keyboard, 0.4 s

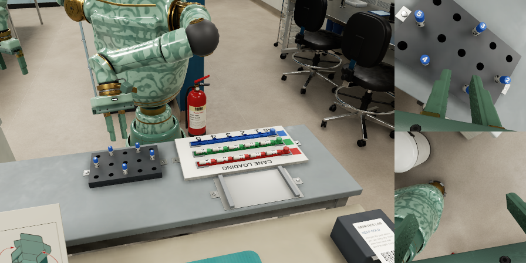R -734 492 1138, 0 100 0, -92 0 40, 110. L -231 523 722, 15 87 -46, -82 -15 -56, 24. Base. Camera 1457, 0 57 82, 100 0 0

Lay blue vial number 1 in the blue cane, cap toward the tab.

L> a28 f8 w1 k6 e9 l11
